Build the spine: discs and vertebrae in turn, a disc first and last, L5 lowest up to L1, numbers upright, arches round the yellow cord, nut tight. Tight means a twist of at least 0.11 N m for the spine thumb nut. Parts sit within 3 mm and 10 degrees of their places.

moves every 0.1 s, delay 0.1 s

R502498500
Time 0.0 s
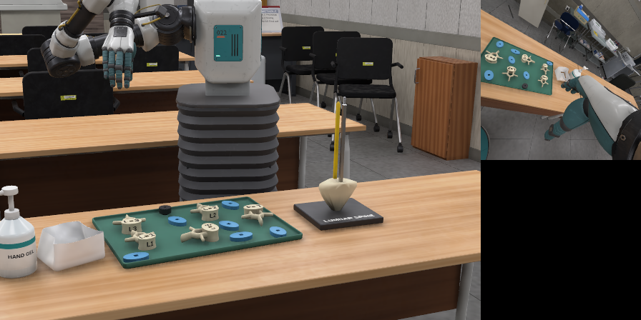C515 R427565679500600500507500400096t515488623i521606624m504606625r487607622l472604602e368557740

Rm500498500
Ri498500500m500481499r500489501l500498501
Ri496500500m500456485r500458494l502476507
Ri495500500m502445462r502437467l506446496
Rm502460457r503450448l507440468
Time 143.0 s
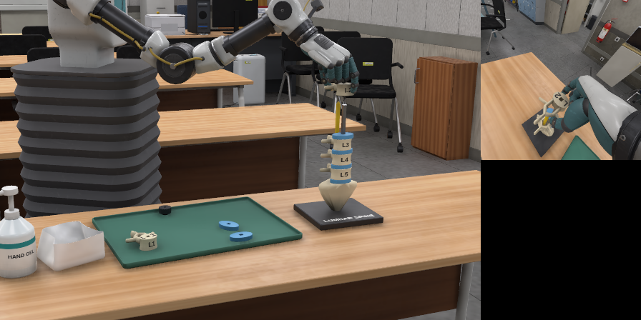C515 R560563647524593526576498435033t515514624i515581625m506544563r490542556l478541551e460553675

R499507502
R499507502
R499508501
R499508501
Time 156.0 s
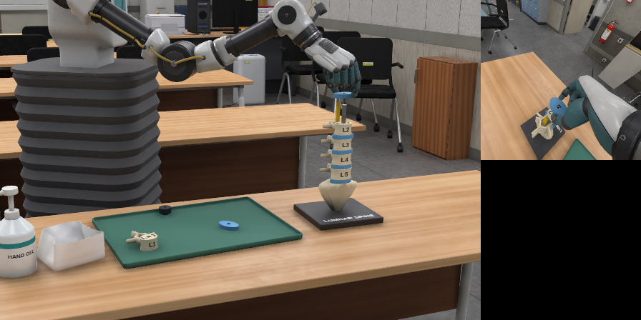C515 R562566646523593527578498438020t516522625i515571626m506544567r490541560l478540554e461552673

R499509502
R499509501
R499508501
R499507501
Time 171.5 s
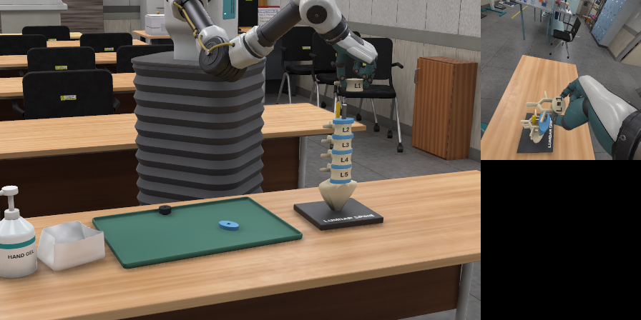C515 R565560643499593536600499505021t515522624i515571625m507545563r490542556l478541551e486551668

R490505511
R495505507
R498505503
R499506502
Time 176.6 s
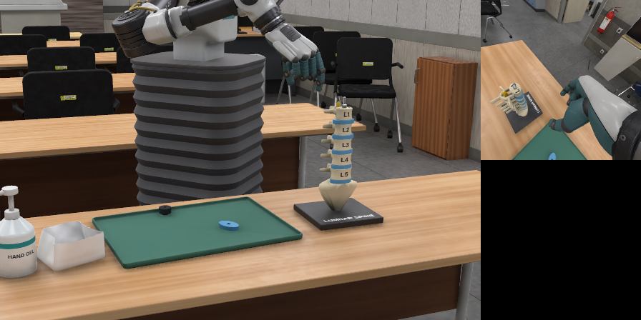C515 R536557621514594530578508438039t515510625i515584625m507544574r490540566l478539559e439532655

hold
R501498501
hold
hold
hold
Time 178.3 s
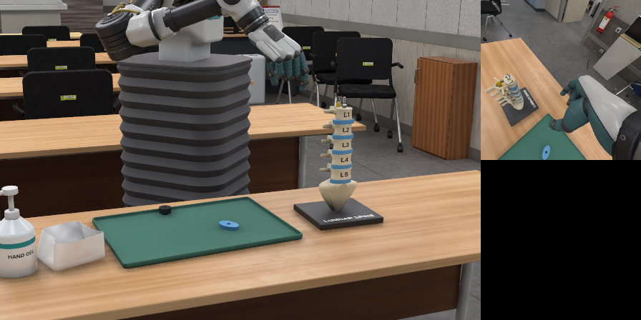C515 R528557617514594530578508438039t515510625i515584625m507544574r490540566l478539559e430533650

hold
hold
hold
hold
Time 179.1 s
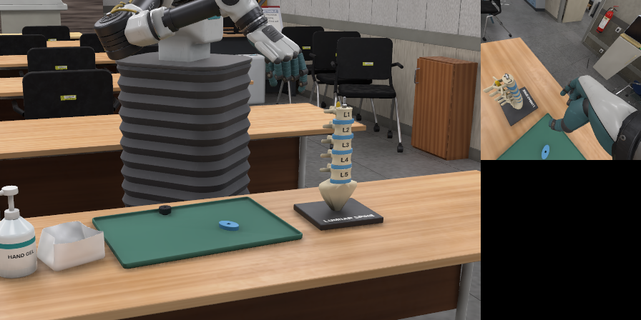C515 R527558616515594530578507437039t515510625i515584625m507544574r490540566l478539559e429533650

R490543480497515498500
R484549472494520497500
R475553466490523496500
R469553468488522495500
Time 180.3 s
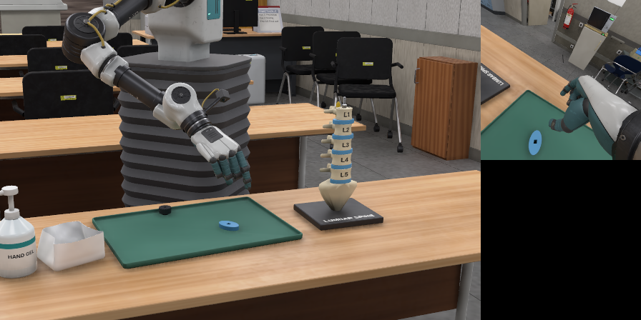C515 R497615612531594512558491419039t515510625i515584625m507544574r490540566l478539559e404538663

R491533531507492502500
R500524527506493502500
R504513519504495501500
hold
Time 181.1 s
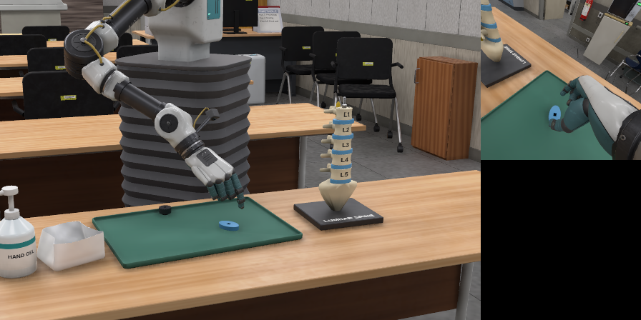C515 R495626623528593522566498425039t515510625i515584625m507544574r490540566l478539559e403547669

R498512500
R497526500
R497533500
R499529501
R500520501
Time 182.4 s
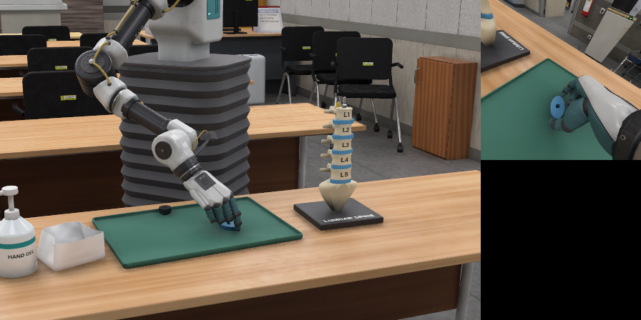C515 R494640623528593523566499425033t516512625i515577626m507544574r490540566l478539559e409560677

Rt499507499i500497499m500500497r500500497l501500497
hold
Rt499507500i500496500m500500497r500500497
Rt499507500m500500497r500500497l500500498
Ri501495500m500500497
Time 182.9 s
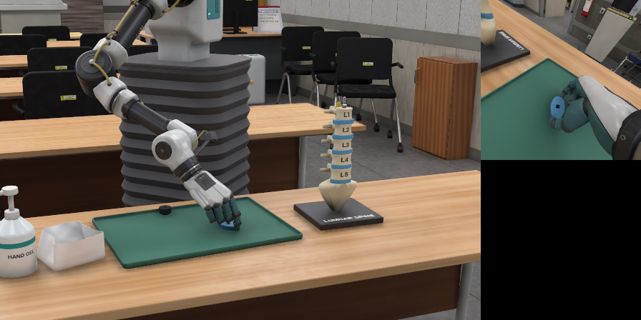C515 R494640623528593523566499425031t516514624i515577625m507544570r490540562l479540556e409560677

Rt499507500m500500497r500501498l500501498
hold
Rt499507499r500501499
R501493501
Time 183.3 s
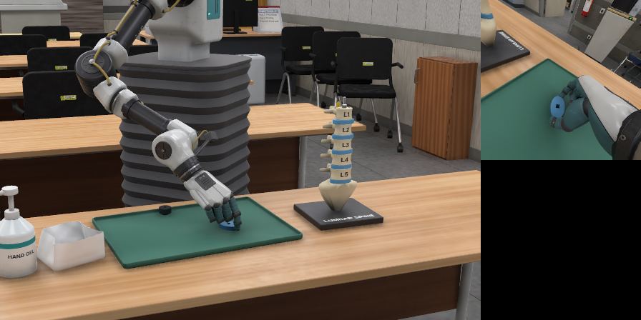C515 R494640623528593523566499425031t516514625i516577625m507544567r490541560l479541554e409560677

R501480501
R503464498
R506452493
R514444487
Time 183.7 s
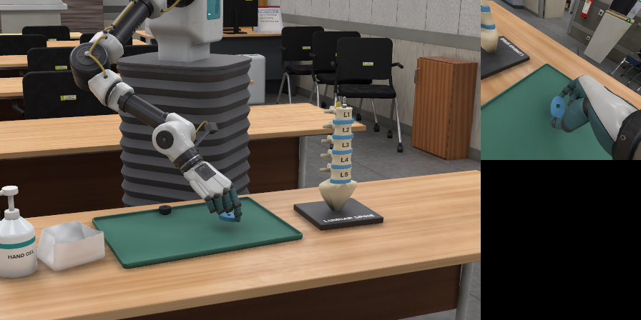C515 R495630622528593522566498425030t515515624i516577625m507544567r490541560l479541554e405551671

R523439480500499500500
R532436477500498500500
R538437477500497500500t502506500i500494499m500501499r500501499
R543440481500496500500
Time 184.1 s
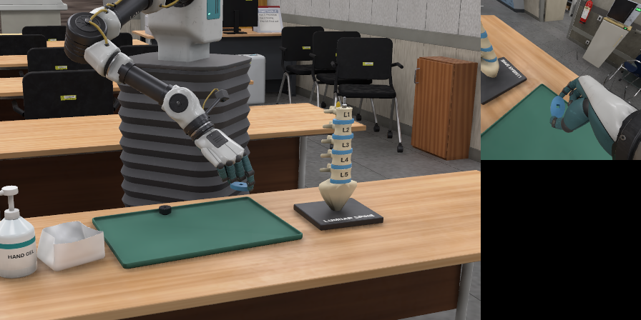C515 R505608614528593523567498426030t515515624i516577625m507544567r490541560l479541554e409532657

R544445487500494500500
R544451493500492500500
R545456499500490500500
R548459502500489500500
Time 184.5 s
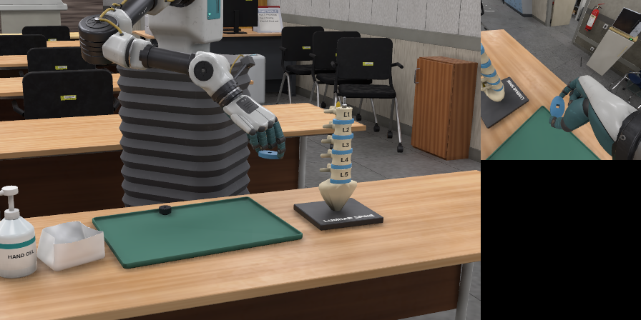C515 R521589610525593525574498433031t516515625i515577625m507545566r490542559l479541554e421541655

R552460507500487500500
R555460511499484500500
R558461516499481500500
R561461521499478500500
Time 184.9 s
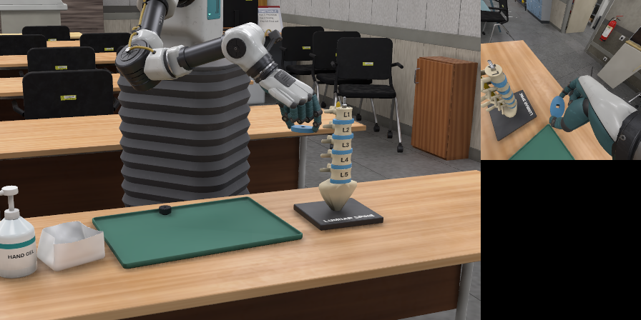C515 R541576614520593530586498448031t516515625i515577625m507545566r490542559l479541554e448554658

R562462526500474500500
R562464531500471500500
R556469535499469500500
R549475537499469500500
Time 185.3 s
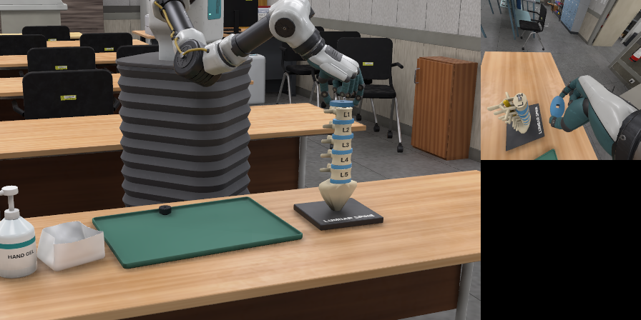C515 R563563625508593536598498482031t516515625i515577625m507545566r490542559l479541554e482548664

R537482534499472500500
R525489528500477500500
R514493519499485500500
R505496510499493500500
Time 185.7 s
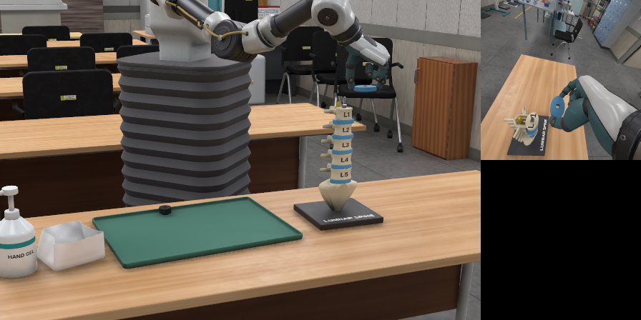C515 R574559636497593536599499513031t516515625i515577625m507545566r490542559l479541554e499536669

R501498504
hold
hold
R496499504500500500500
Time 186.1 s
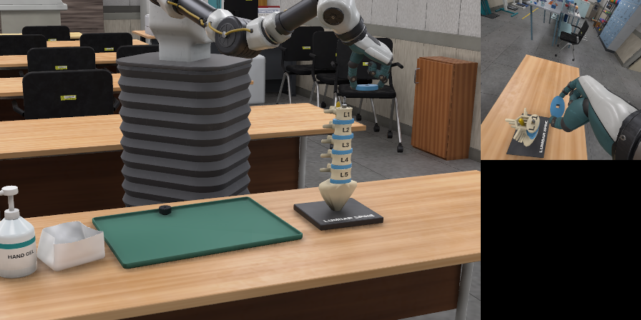C515 R574559637496594535599499515031t516515625i515577625m507545566r490542559l479541554e499536669

R491500508
R485502512501499500500
R480503516
R478505518500498500500
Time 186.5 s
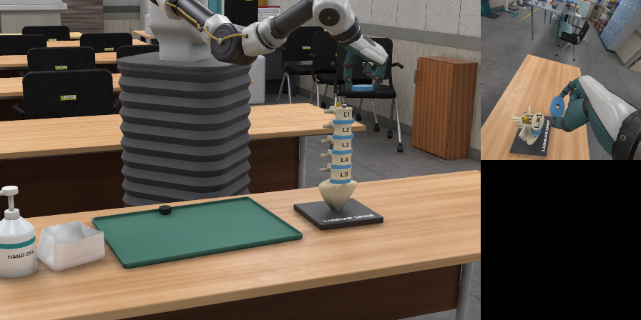C515 R570560640496593536599499515031t516515625i515577625m507545566r490542559l479541554e494543669

R479506518500498500500
R483506514
R489505510
R495505506t499506499
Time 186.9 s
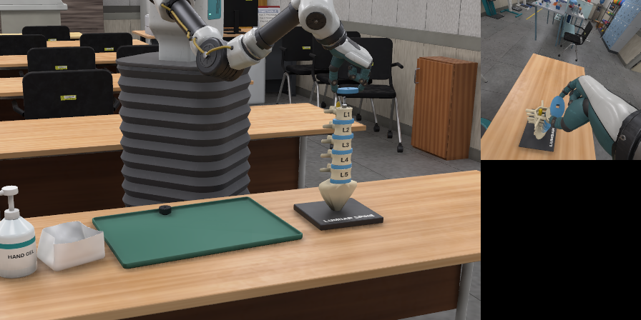C515 R563563645495593535599499517031t516515625i515577625m507545566r490542559l479541554e487550669

R498505503
R499505501
R499506501
R499507501
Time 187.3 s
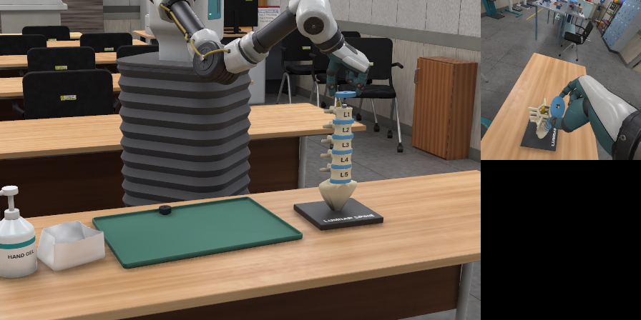C515 R563565645495593536598499517031t515515624i515577625m507545566r490542559l479541554e486552669

R500508502
R500509502
R500509502
R499508501t501506500
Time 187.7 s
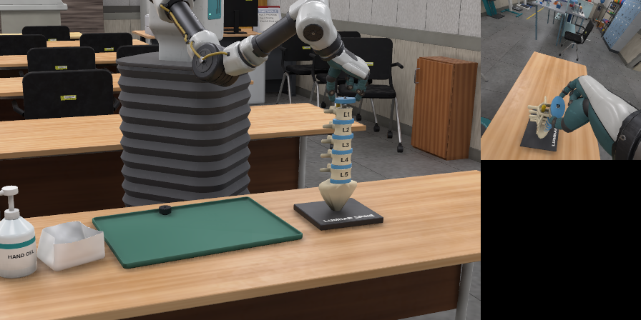C515 R563569645495593536599499517031t515515624i515577625m507545566r490542559l479541554e485553670

R499506501
R499504501
hold
hold
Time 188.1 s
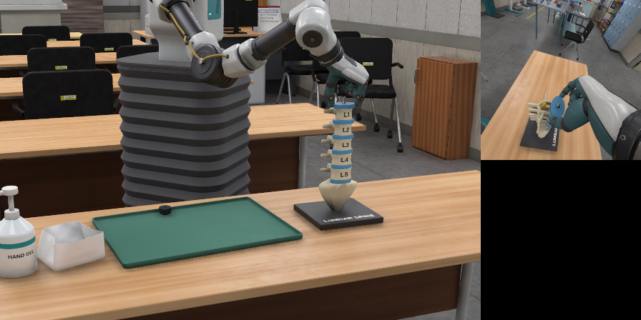C515 R563572645495593536598499517031t516515625i515576625m507545566r490542559l479541554e485554670

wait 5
Rt500503500i500497500
Rt500501500i500499500
Rt500498500i500502500
Rt500496500i500504500
Rt500492500i500509500m500500502r500499502l500500501
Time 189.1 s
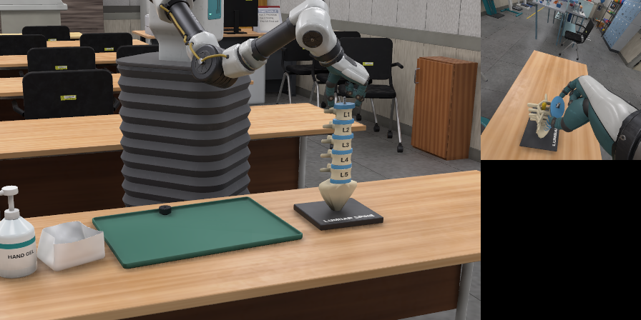C515 R563571645495593536599499517033t516513625i515578625m507545566r490542559l479541554e485554670

R499498502t499494500i500507500m500499505r500500503l500499503
Rt499497500m500500505r499500503l500499504
Rm500499505r499500503l500499504
Rr500500502
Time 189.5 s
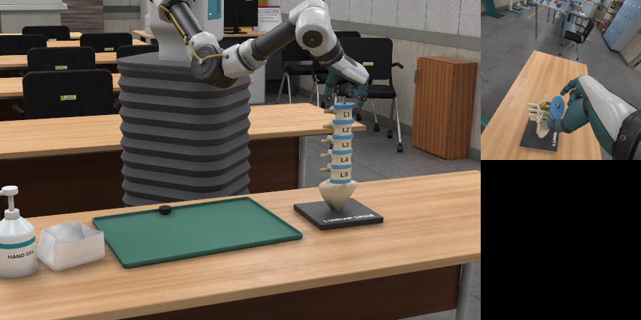C515 R563571645495593536599499517043t515507625i515585625m507544571r490542562l478540557e484554670

Rm500500502r500500502
Rl501500501
Rm500500501r500499501
Rr500499501
R499496501t500504499i500494500r500499501
R500487500t500508499
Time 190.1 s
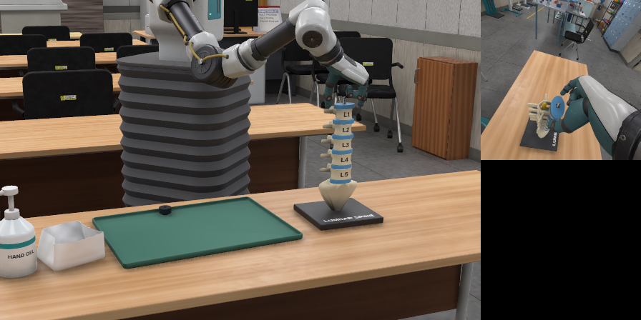C515 R563571645495593536599499517041t515508625i515584625m507543574r490540565l479539560e484554670

R500476499t500510500i500490500
R500469501t500510500i500495500
R499471503t500503500i500495500
R499480504t500502500i500497500
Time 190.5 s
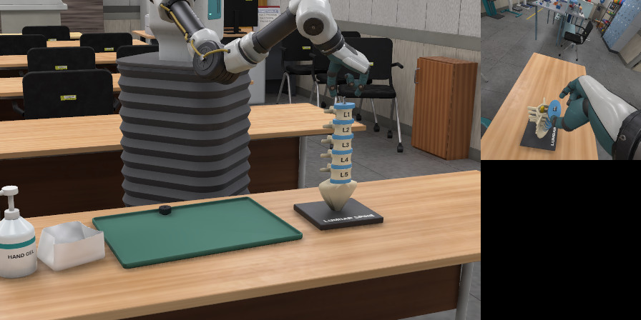C515 R563562645495593536599499517026t515519624i515576625m507543574r490540566l479539560e486551668

R499490503t500499500i500499500
Rt500505500i500495500m500500498r500500499l500500499
Rt500502500i500499500m499500500r500500501l500499500
Rt500504500i500496500r500500499l500500499
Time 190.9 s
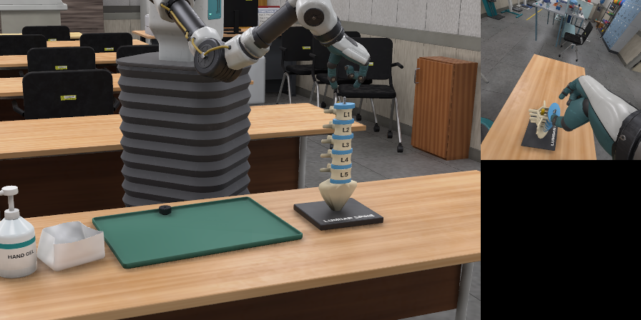C515 R563560645495593536599499517021t515521624i515572625m506543573r490540565l479539559e486550668

Rt499500500i500501500m500500501r500500501l500500501 B498498496
Rt500499500 B493492484
Rt500499500 B486484468
R495498500500500499500 B480477453
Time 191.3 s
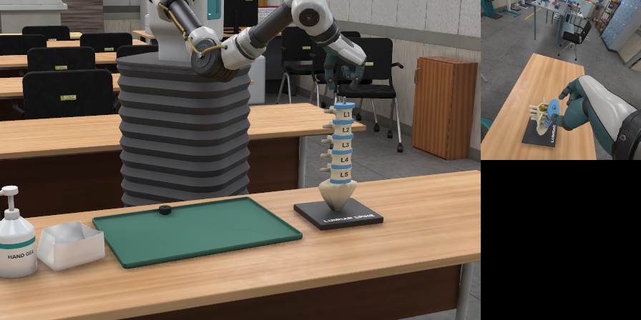C515 R555561640496593536599499513022t515521624i515573625m506543574r490540566l478539560e478550665

B475473444
R496498500 B473471440
B474472442
B479477451
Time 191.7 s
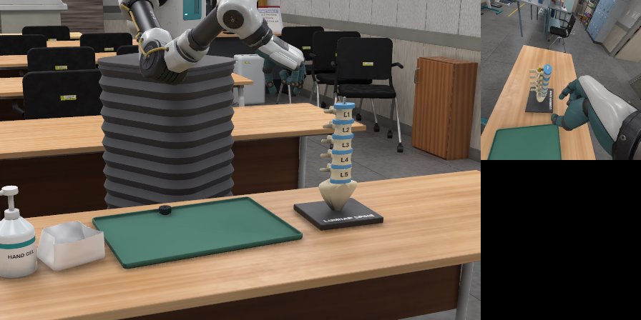C515 R516560620503593536600498497022t515521624i515573625m506543574r490540566l478539560e446550658

B485484465
B493493483
hold
hold
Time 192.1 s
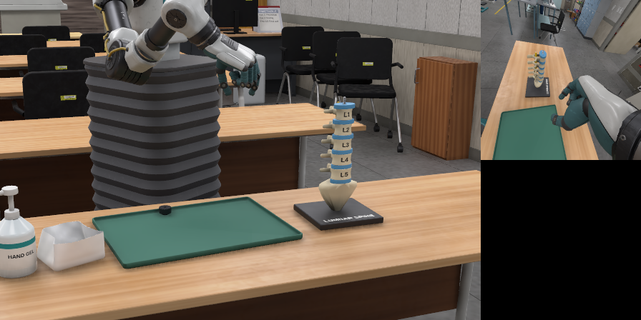C515 R502560615506593536599498490022t515521624i515573625m506543574r490540566l478539560e435550657

hold
hold
hold
hold
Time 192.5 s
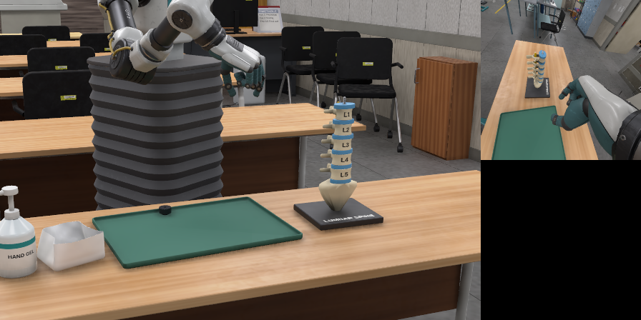C515 R503560615505593536600498490022t515521624i515573625m506543574r490540566l478539560e435550657

hold
hold
R486505505496498501500
R470514508492495501500
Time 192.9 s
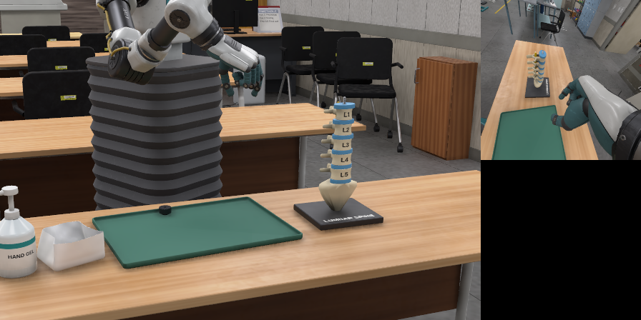C515 R502561615505594535600498491022t515521624i515573625m506543574r490540566l478539560e434551657

R453530515489492501500
R448542521489490501500
R448551528489489501500
R451555531490488501500
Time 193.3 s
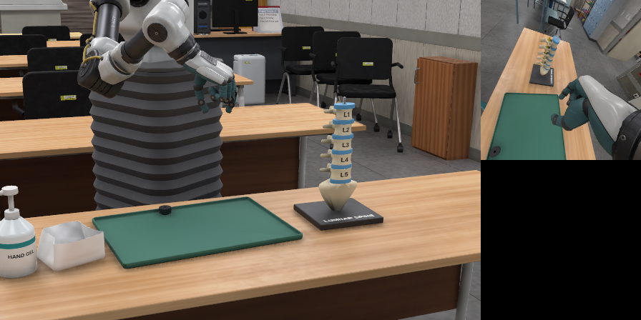C515 R483576620501598521600499502022t515521624i515573625m506543574r490540566l478539560e408560661

R455557535491488500500
R457559537491488500500
R460559539492487499500
R463560539492487499500
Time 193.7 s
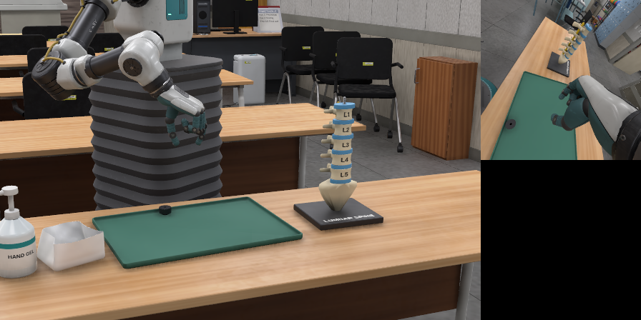C515 R466598632499600509598500518022t515521624i515573625m506543574r490540566l478539560e381559669

R467561538494488499500
R471560534494490499500
R479551526496493499500
R487539517497496500500
